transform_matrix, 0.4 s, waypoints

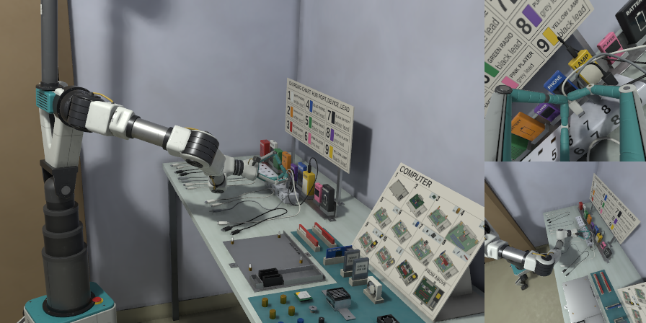R 773 -384 76, 90 -39 -19, -27 -17 -95, 2, tips 0 -1 167, 11 5 168, -8 3 166. Base. Camera -619 -1906 796, 57 76 -31, 80 -60 1
matrix: -0.341 -0.272 0.900 0.773 -0.904 -0.169 -0.393 -0.384 0.259 -0.947 -0.188 0.076; gripper: 0.002; thumb: 0.000 -0.001 0.167; index: 0.011 0.005 0.168; middle: -0.008 0.003 0.166
base: 0.000 0.000 0.000

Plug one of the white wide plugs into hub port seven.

matrix: -0.299 -0.477 0.826 0.767 -0.905 -0.131 -0.404 -0.379 0.301 -0.869 -0.393 0.065; gripper: 0.000; thumb: 0.000 0.003 0.165; index: 0.004 0.002 0.164; middle: -0.005 0.002 0.164
